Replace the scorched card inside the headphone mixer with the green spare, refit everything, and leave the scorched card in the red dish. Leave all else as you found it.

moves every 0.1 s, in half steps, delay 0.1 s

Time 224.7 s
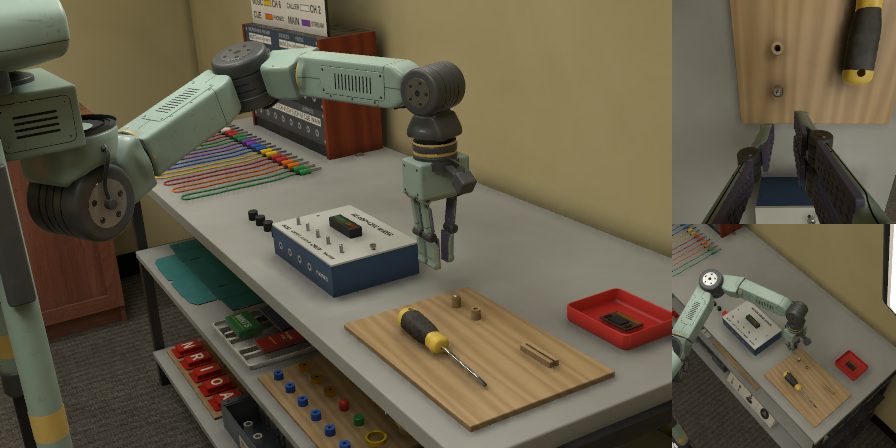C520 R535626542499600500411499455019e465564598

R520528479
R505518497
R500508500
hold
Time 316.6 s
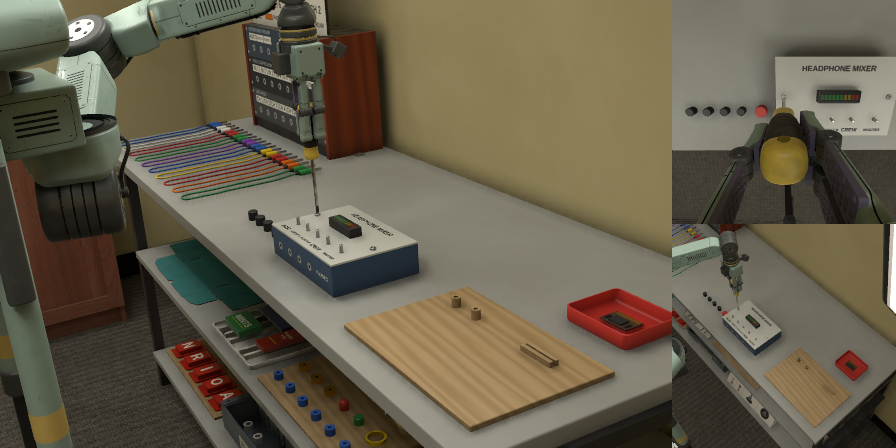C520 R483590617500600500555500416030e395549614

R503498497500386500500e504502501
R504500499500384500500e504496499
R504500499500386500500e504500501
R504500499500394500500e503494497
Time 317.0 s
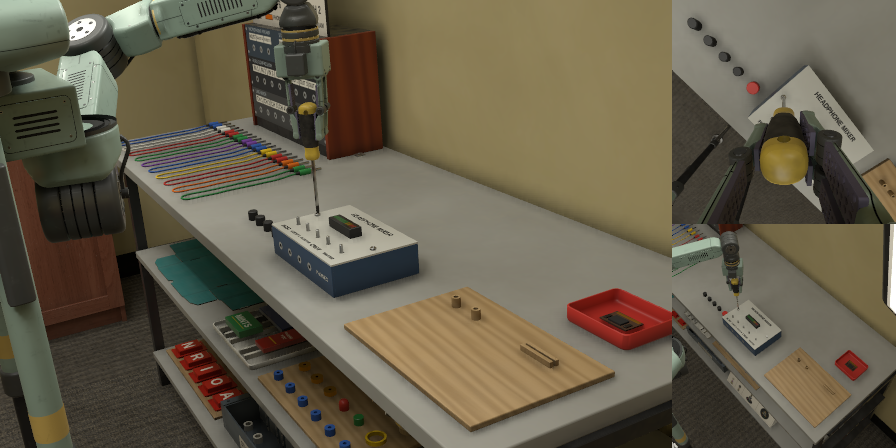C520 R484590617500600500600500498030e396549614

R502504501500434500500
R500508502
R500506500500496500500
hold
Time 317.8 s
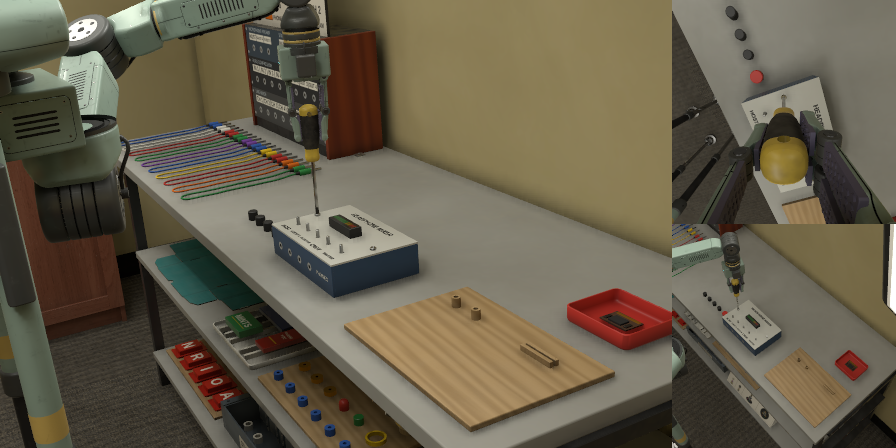C520 R484591617500600500600500494030e397552615

R496504501500614500500
R496504501500616500500e504536516
R497504503498616500500e499516506
R497504505498614500500e496504501
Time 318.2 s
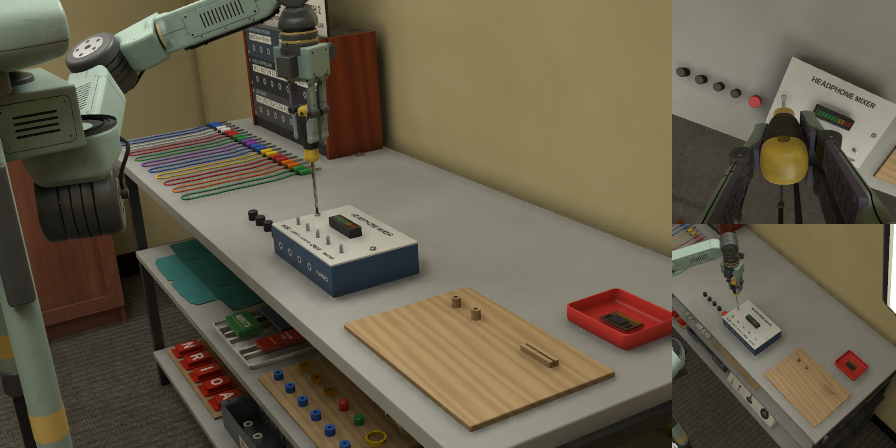C520 R483591617500600500561500421030e398558618

R497504505500614500500e496504501
R499504504500614500500e496504501
R499504504500614500500e498502500
R499504504500616500500e498502500
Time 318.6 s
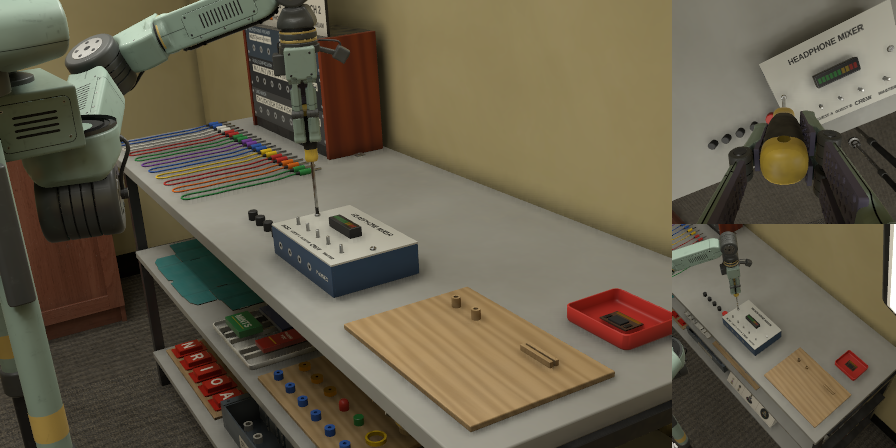C520 R483591618500600500481500402030e397558618

R501504506500614500500e502502501
R503504505500614500500e502502501
R503504503500616500500e502498500
R505504503500618500500e502498500
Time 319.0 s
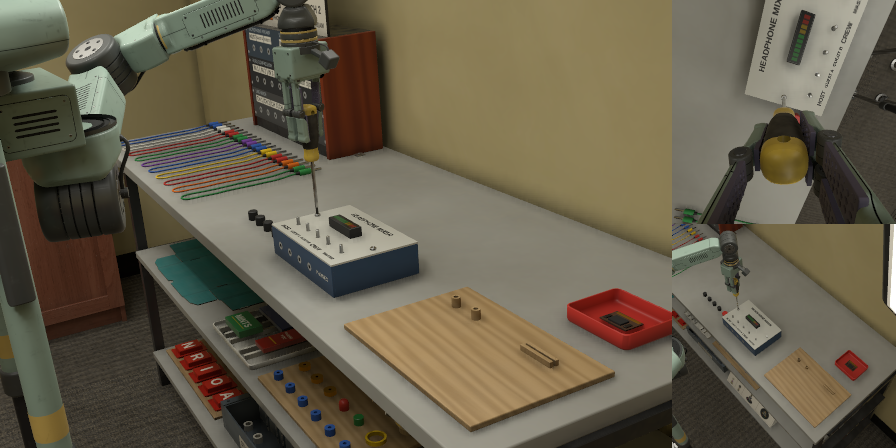C520 R483591619500600500420500440030e398558618

R505504503500614500500e500500500
R504504501500614500500e505512505
R504504499501614498500e502502501
R504504499501616498500e502502501
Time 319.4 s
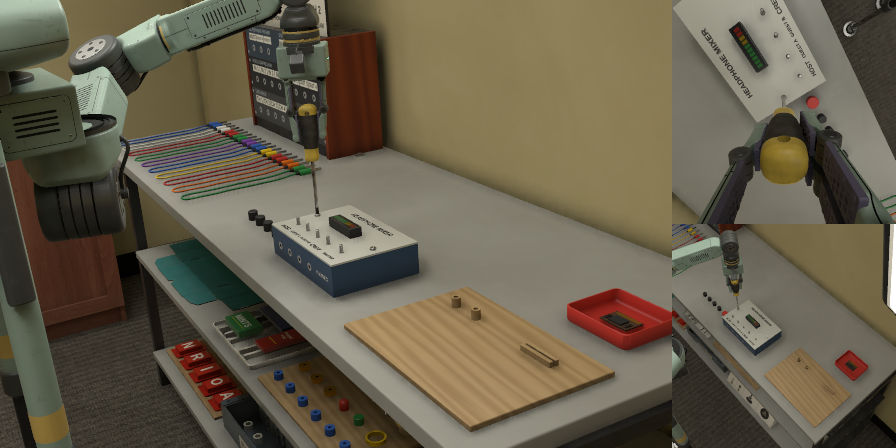C520 R484591619500600500404500530030e399558618

R506504499500610500500e501494498
R504504499500570500500
R502504500502528500500
hold
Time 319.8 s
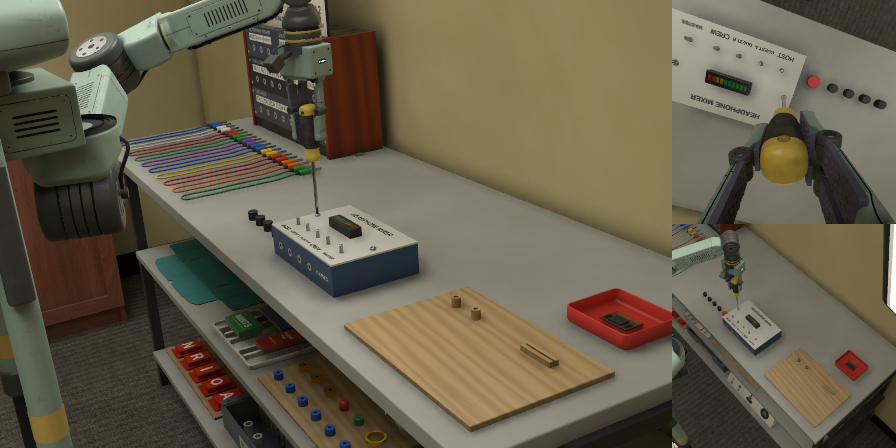C520 R485591619500600500430500572030e399557618

hold
R500504500500494500500
R500504500500484500500
R500504500502484500500
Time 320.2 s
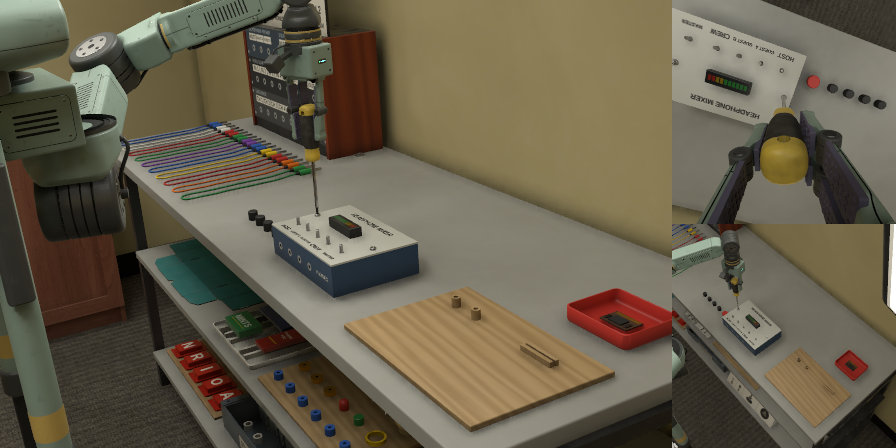C520 R485591619500600500427500568030e399557618

R500502500502490500500
R500498502
R500494502
R500488500
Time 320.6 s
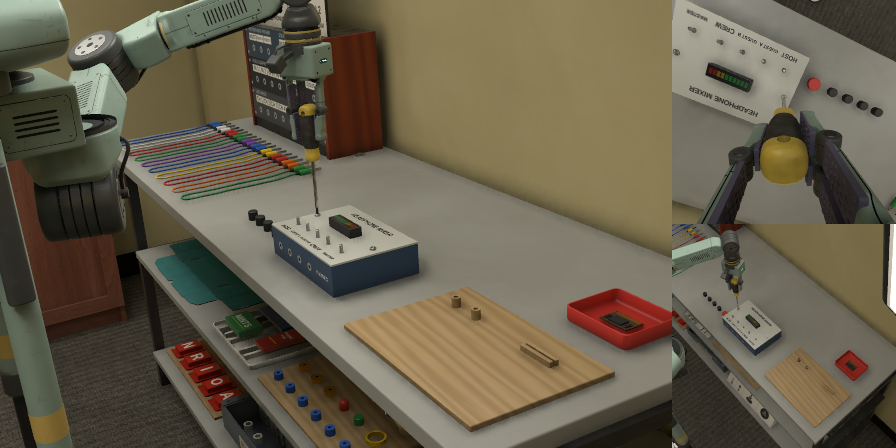C520 R485591619500600500424500564030e399557618

R500484500
R500488500
hold
hold
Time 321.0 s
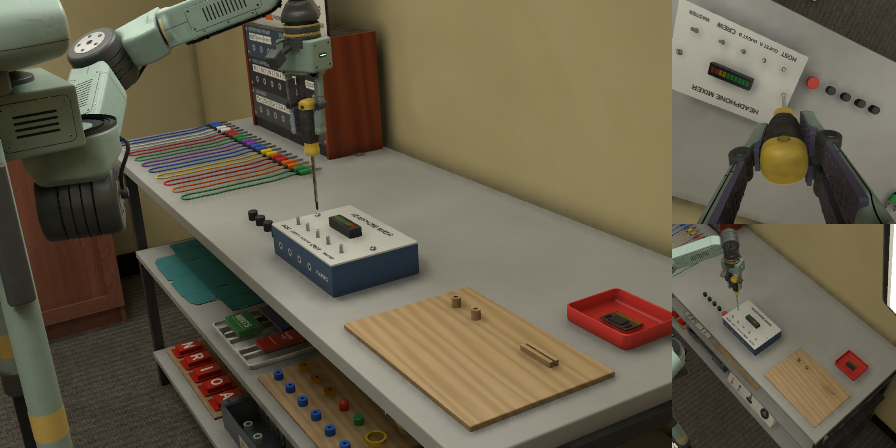C520 R485589619500600500424500565030e399555617

hold
R501482498
R503464493498498500500
R510450471496492501500e515466486
R518452446494486501500e523462482
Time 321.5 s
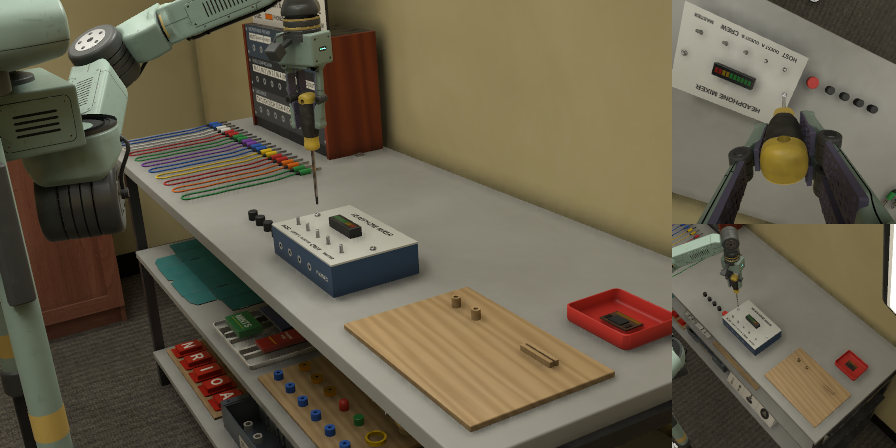C520 R485583618500600499423500563030e401551616

R527476424492480502500e528472487
R534502408490476500500e529484491
R535516403488474501500e527488494
R535518403488474501500e532494497
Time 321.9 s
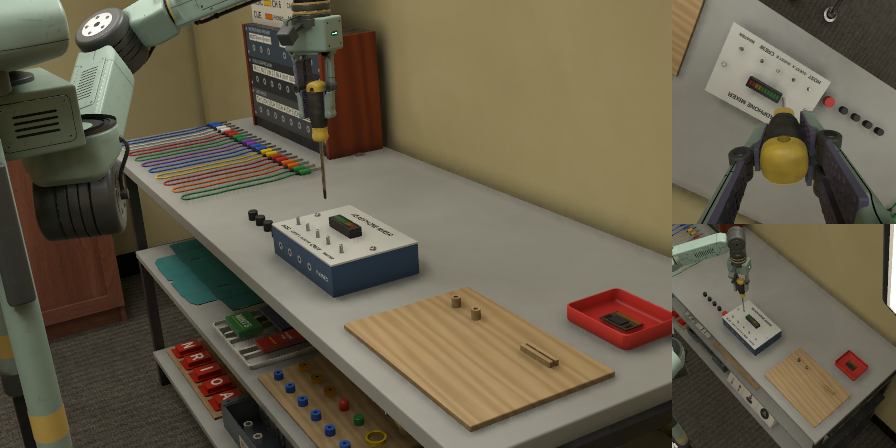C520 R492580600500600493414503551030e407546613

R535520403488474501500e543516506
R535522403488472501500e547520507
R534520401488472501500e551522506
R533518404488474501500e554522504
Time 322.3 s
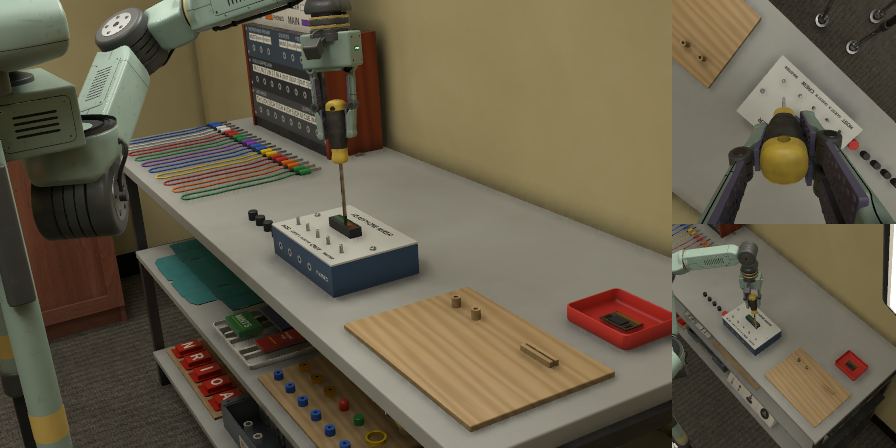C520 R499584582501599486406506534030e415548614

R535520403488476501500e560530502
R535520405488474501500e561528498
R537520403488474501500e558520492
R535518405488474501500e560524492
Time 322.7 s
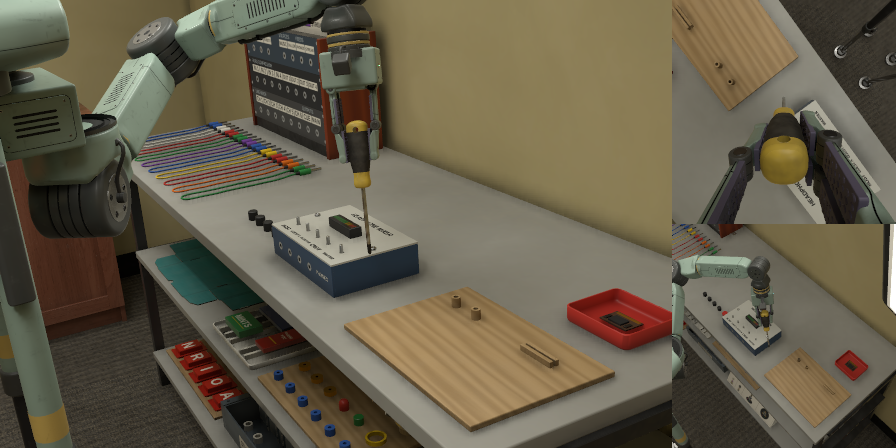C520 R507588559504597478401507512030e430554614

R534518401488474501500e561520488
R534518401488474501500
R535518405488474501500e557512478
R537520403488474501500e564522477
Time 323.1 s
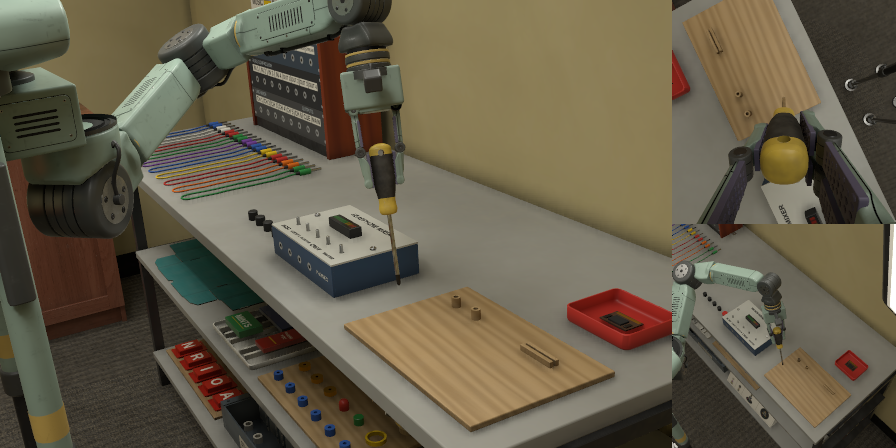C520 R515592538507595471400506493030e444557610

R537520403488474501500e559512472
R537518403490472500500e552496467
R535518403489472498500e548490462
R535518405489474498500e550494459
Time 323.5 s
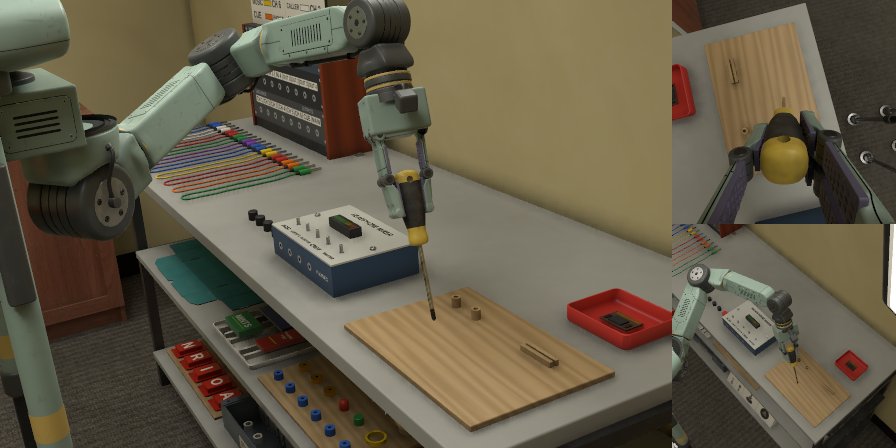C520 R523597516513593465404503473030e456557602

R535520412490476500500e557518462
R532522420490478500500e553524465
R519530450492486500500
R508534484496494499500
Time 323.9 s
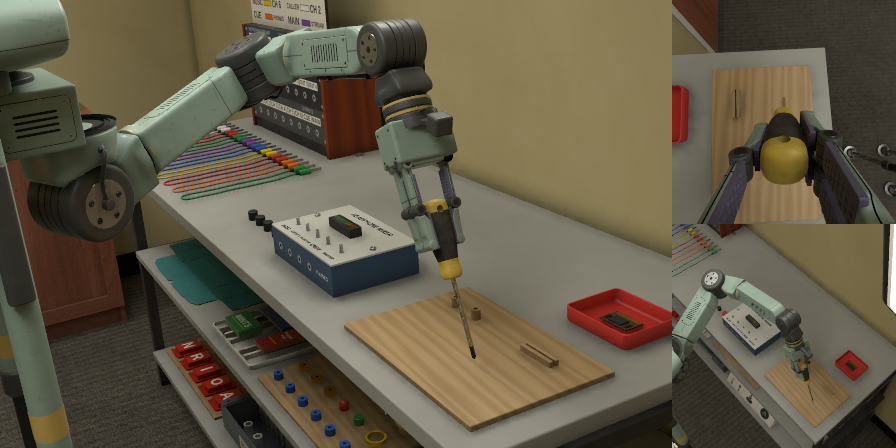C520 R530601498519590461410500457030e467560595

R502534500
R500528502
R500516502
R500504502
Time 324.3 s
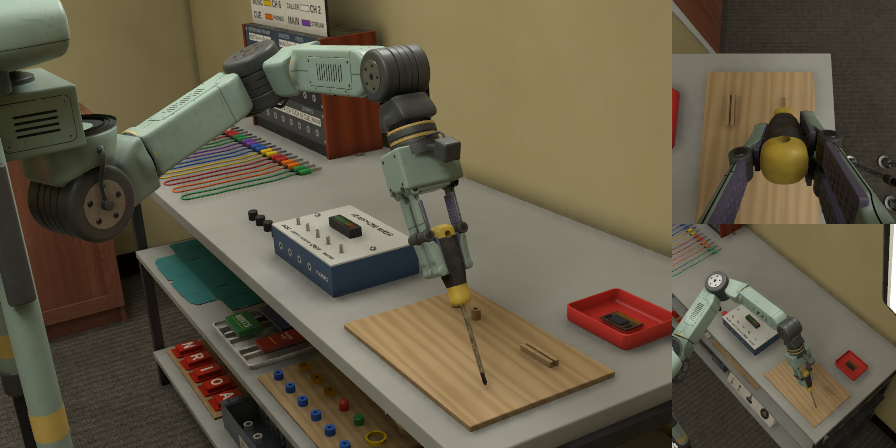C520 R530608497520590460410500456030e467563596

hold
hold
R494510516507500503500
R485522532514500505500
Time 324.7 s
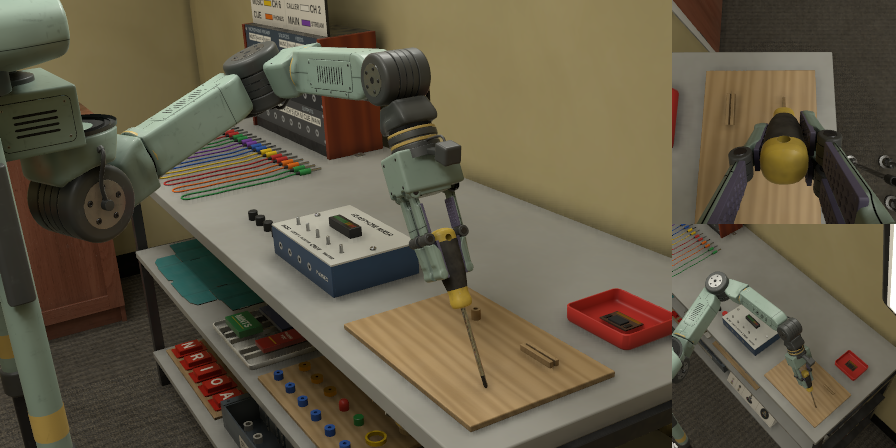C520 R530608498519590461410500456030e467563596

R478538544521500509500
R477550549526500512500
R478558544526500514500
R479564542526500514500
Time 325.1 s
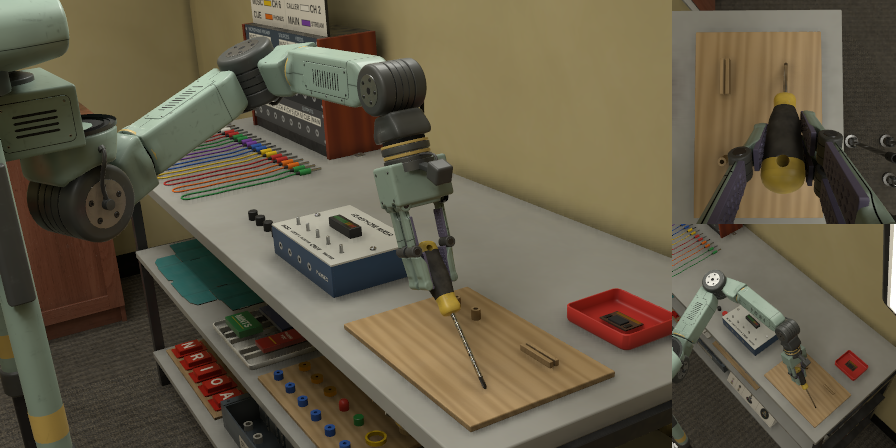C520 R526616507514595473410501456031e465561597

R483566533526500512500
R488568528526500512500
R492560518523500511500
R495552514521500509500
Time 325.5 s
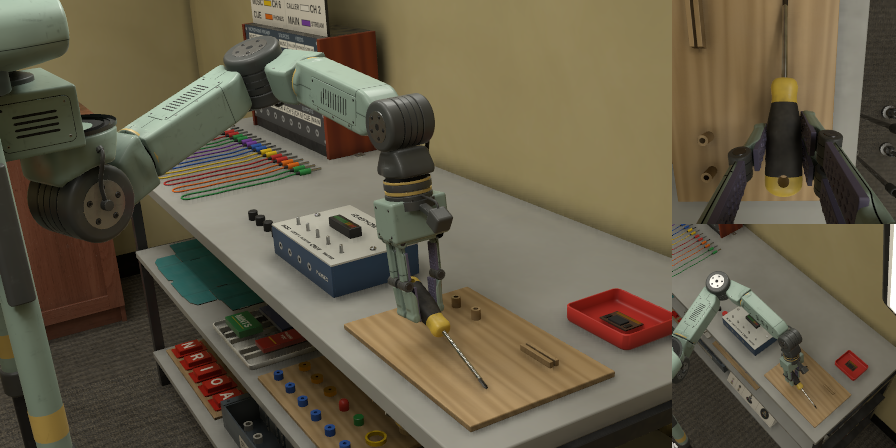C520 R522632514504600492410500456031e469561593

R496540507516500506500
R497534505512500505500
R499520502507500504500
hold
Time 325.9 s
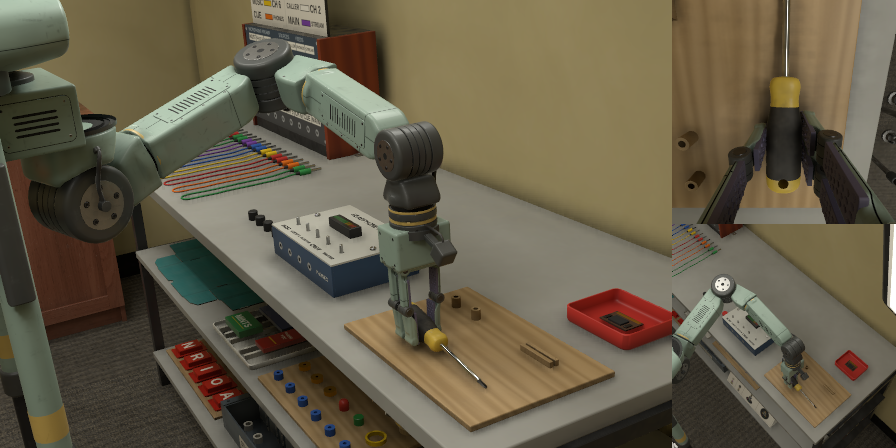C520 R522639515501600498411500455030e472562590

hold
hold
R500502500502502501518
hold
R500500500
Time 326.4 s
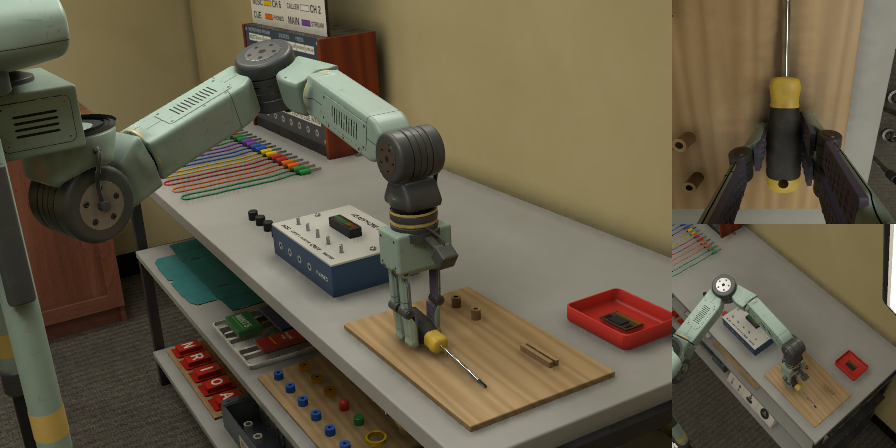C520 R521639515500600499410500456031e472562590

hold
hold
hold
hold
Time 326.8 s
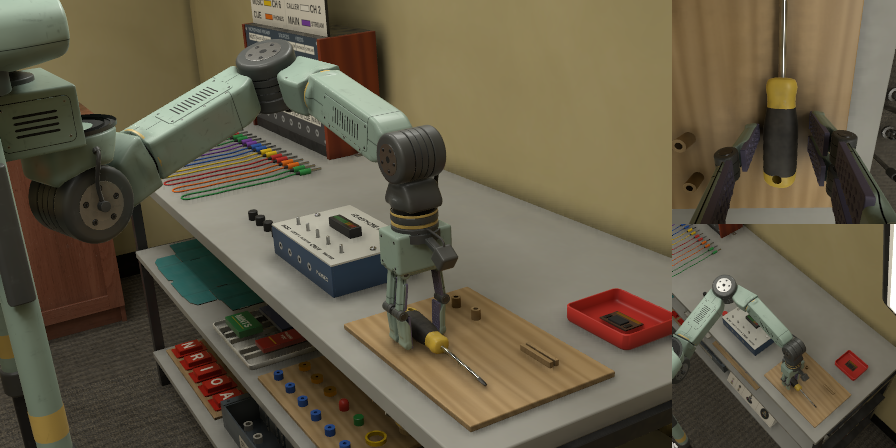C520 R521639515500600500410500456048e472562590

hold
R500482500
R500460500
R500432500e495494503
R497418505e492496508
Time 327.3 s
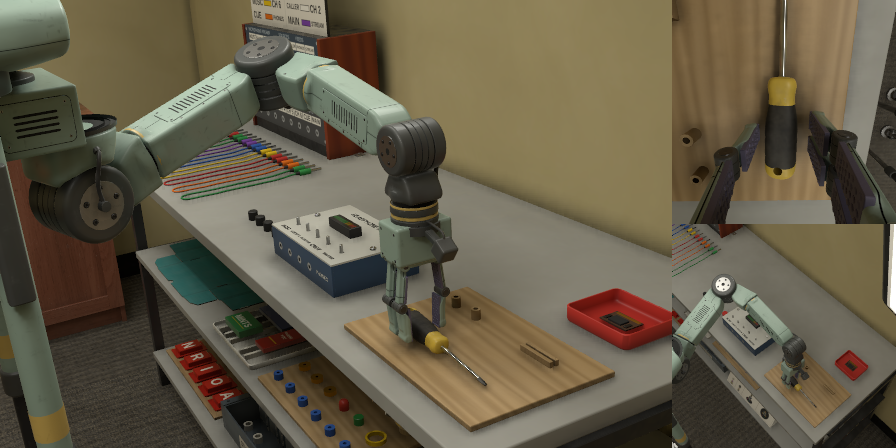C520 R521633515500600500410500456048e471560590

R485424532e476504528
R472442562500500500496e457514551
R460466583e439514564
R454484593e427508565
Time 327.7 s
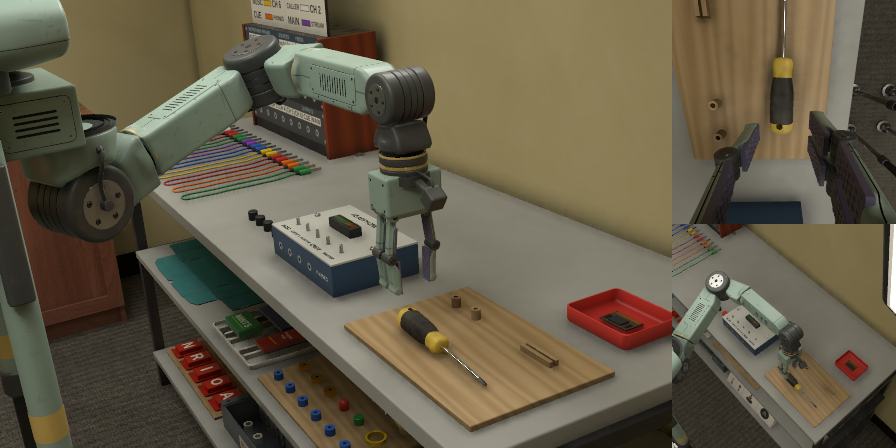C520 R518619522501600500410500456048e466561596

R453492597e419510565
R455494597502498501500
R455494597
R455492597500500502500
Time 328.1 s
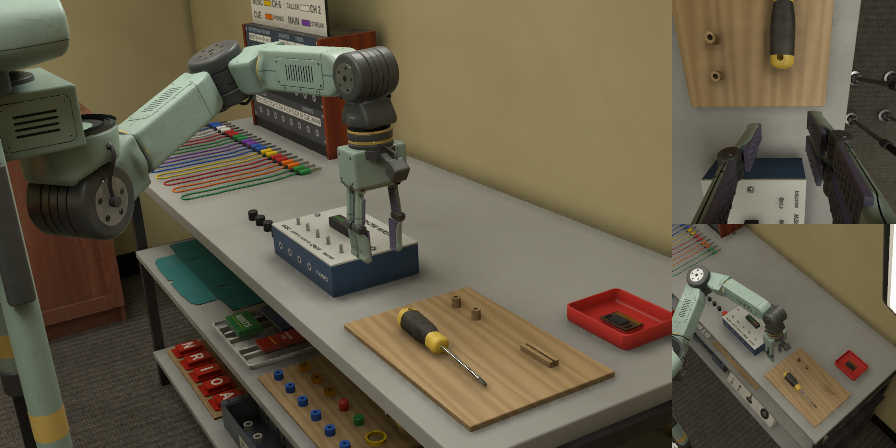C520 R507616545501600500411501455044e443563612

R455492595
R455492595
R453492597
R455490597
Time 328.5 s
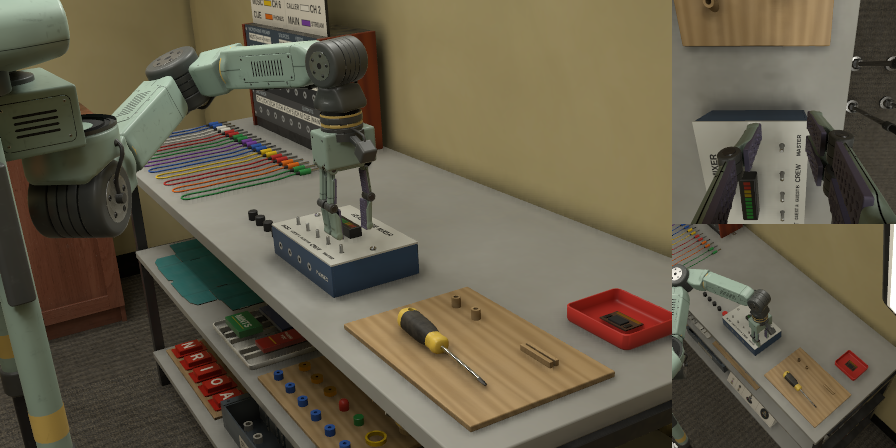C520 R497614565500600500411500455044e423567620

R455492597e404498512
R457492595e406482502
R455490597e411490498
R455490597
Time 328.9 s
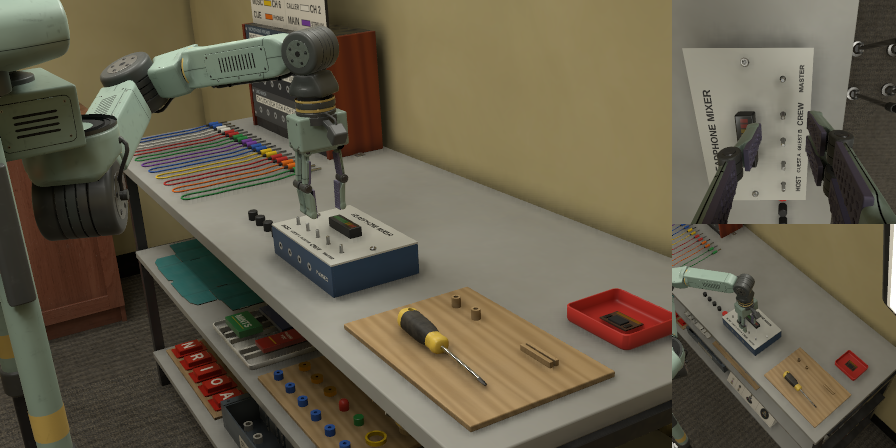C520 R487612586500600500410500455044e403566621

R455492597e424498493
R455492595e426478485
R455496595e437490486
R457508595500498500500
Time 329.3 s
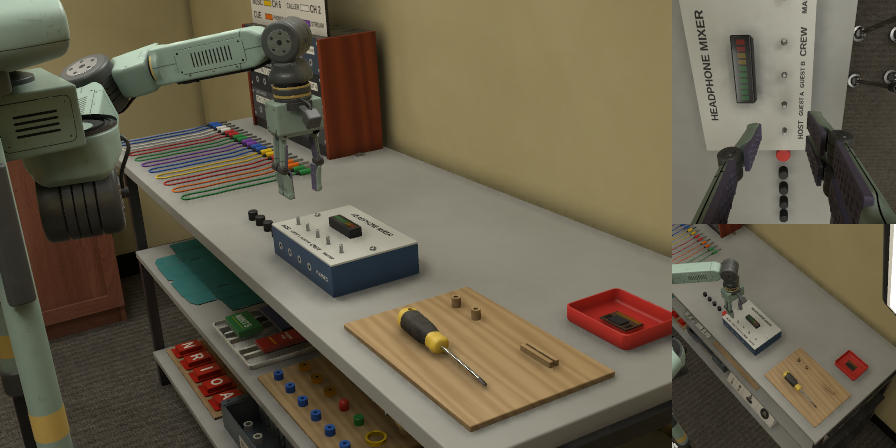C520 R477610607500600500411500455044e387565619

R464536581
R470564565
R481584540
R492586518
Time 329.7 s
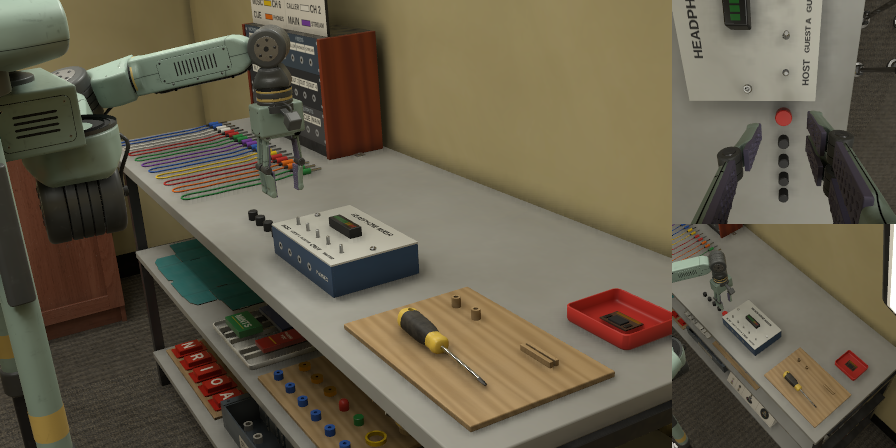C520 R469620623500600499411500455044e379574619

R499570504
R502546500502500500500
R500524498
hold
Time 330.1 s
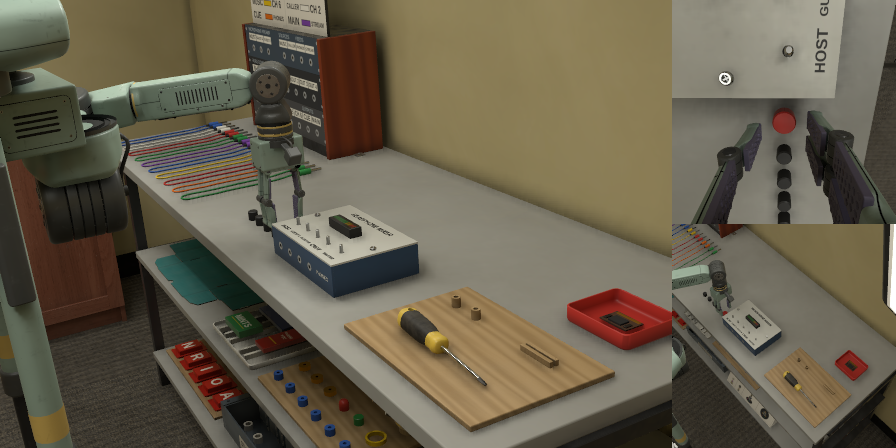C520 R468633625500600500411500455044e378579619

hold
hold
hold
R500510500
R500524500
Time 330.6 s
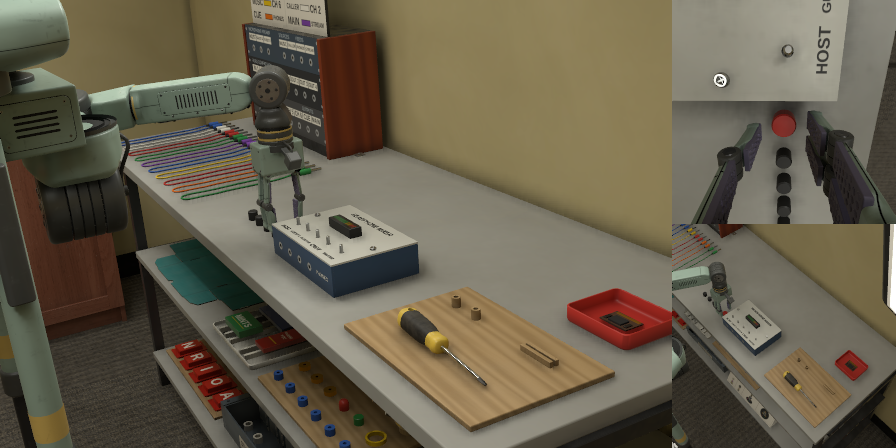C520 R468634625500600500411500455044e378579619

R500530500
R502528501
R500522500
R500514500
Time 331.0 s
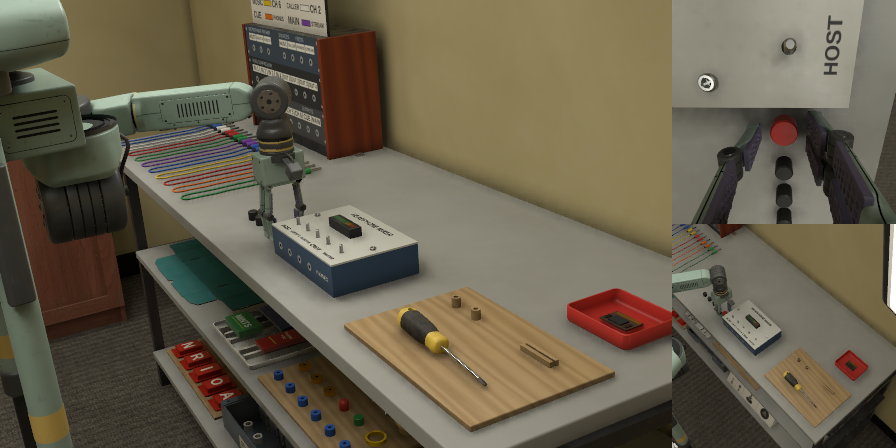C520 R469640625500600500411500455044e378582619

hold
hold
R500500500500500500473
hold
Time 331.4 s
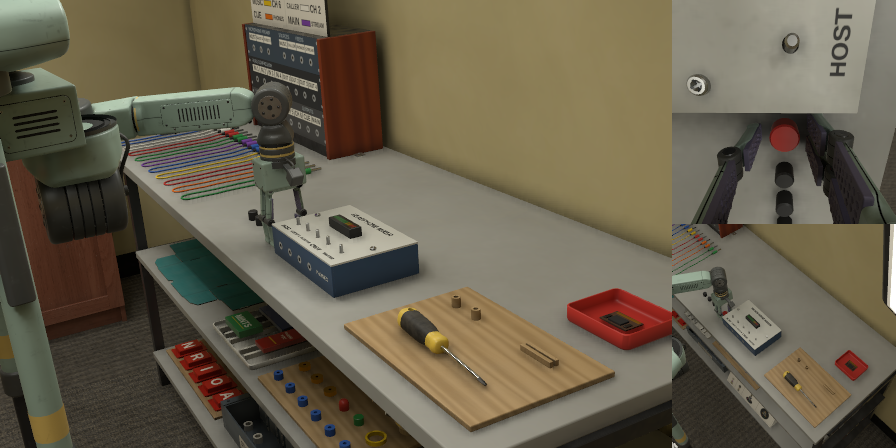C520 R468641625500600500411500455044e378583620

hold
hold
hold
hold
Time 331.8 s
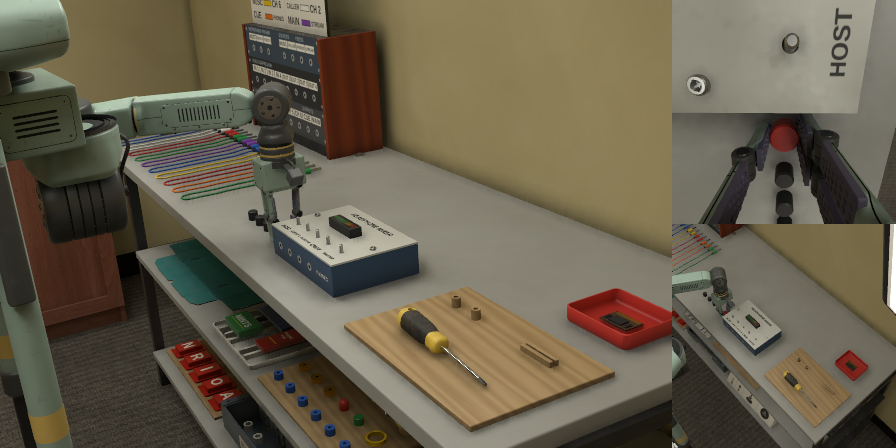C520 R468641625500600500411500455026e378583620

hold
hold
hold
hold
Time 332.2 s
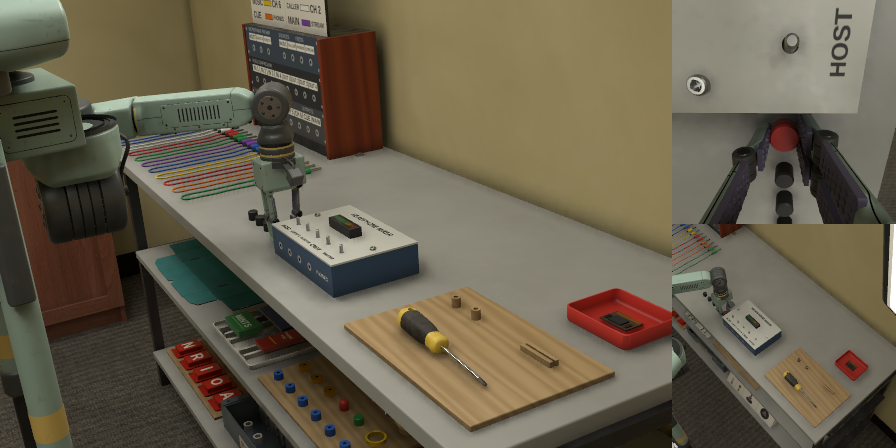C520 R468641625500600500411500455026e378583620

R500484500
R500462500
R500436500
R500420500
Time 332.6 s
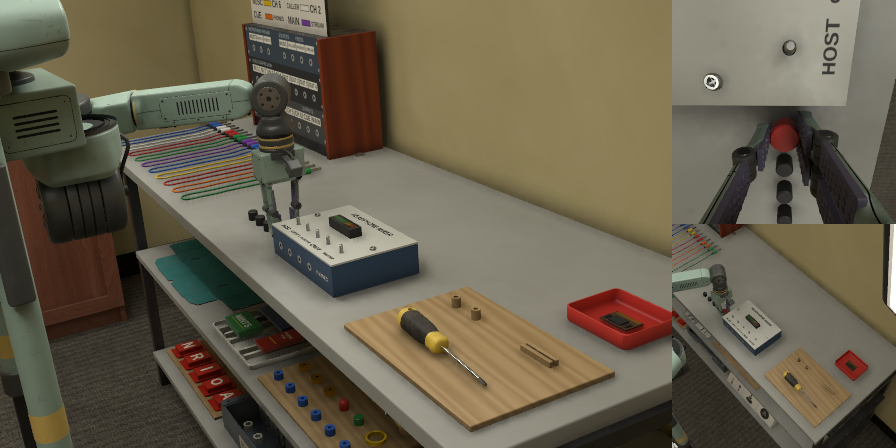C520 R468634625500600500411500455026e378579619

R503408495
R507414486
R522446456
R536482426
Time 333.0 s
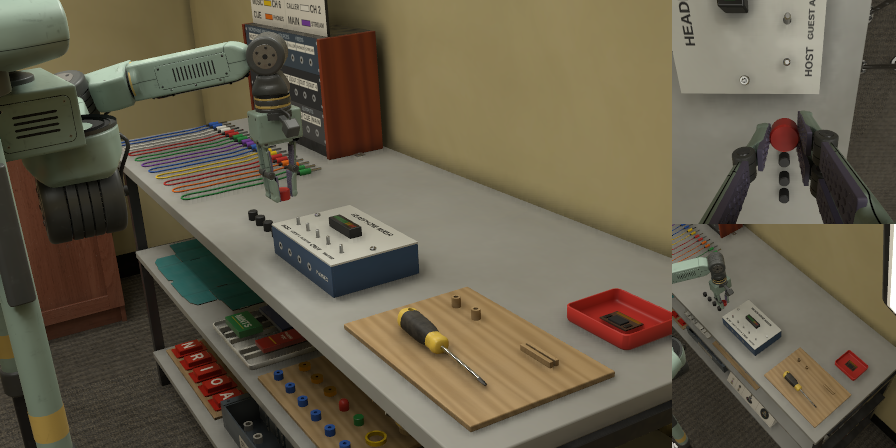C520 R470617620500600500411500455026e381570618

R544504409
R544506407
R542504408
R544504409
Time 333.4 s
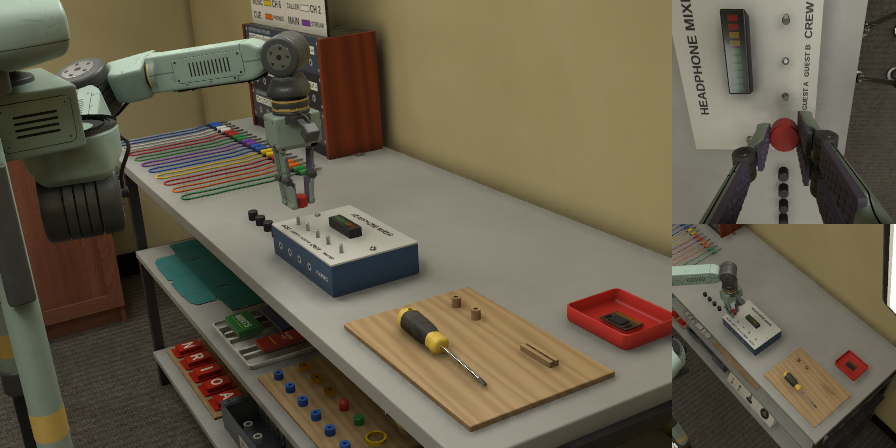C520 R480617601500600500411500455026e393566620

R544504409
R542504410
R541504414
R537504423
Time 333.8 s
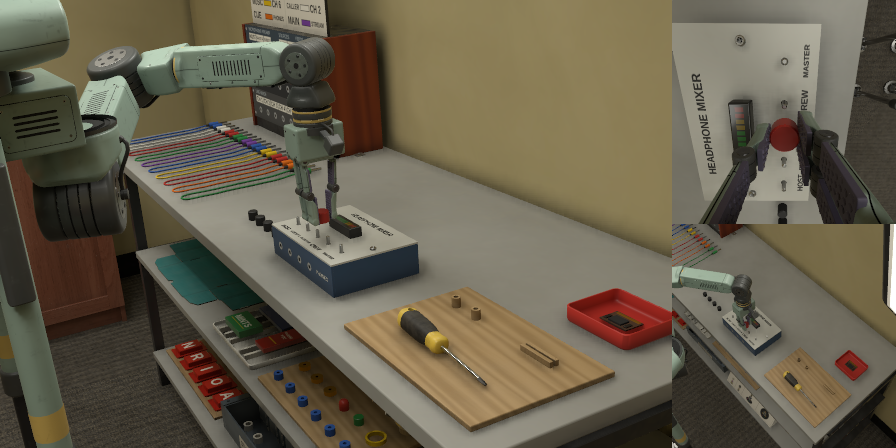C520 R490618581500600500411500455026e409563620

R527502442
R517502461
R508500482
R503500495500500500500
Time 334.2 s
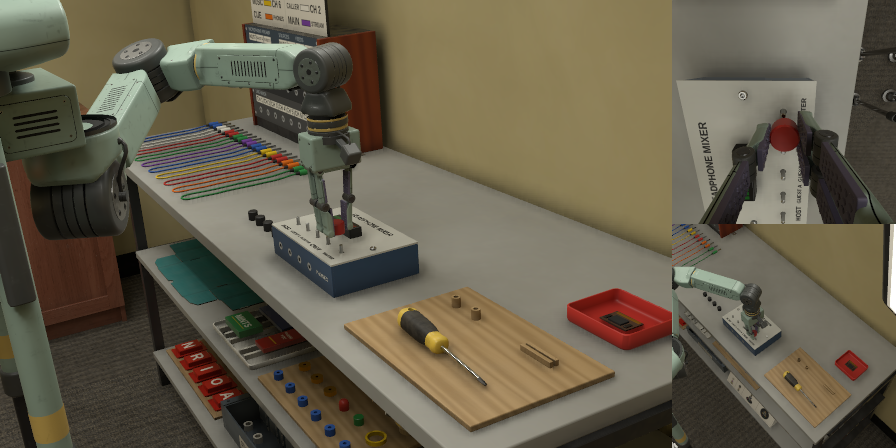C520 R494619572500600500411500455026e417561619

hold
hold
R503510497
R506520492
R507522494
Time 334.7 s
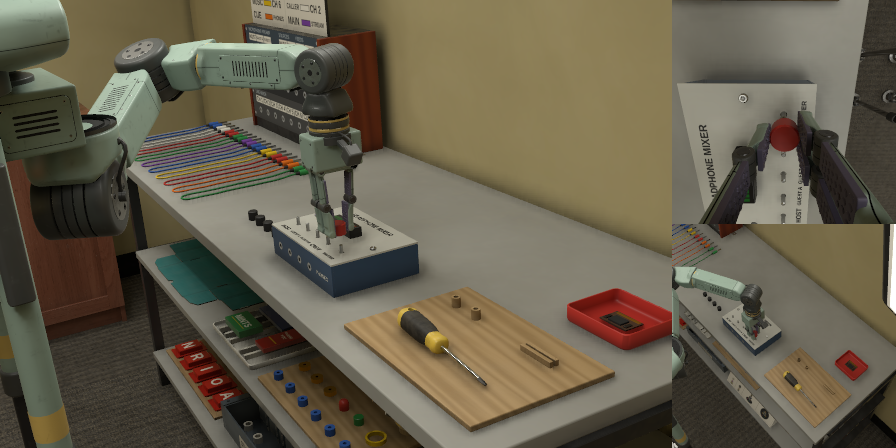C520 R495620572500600500411500455026e418562619

R503516497
R500516500
R500516500
R500514500
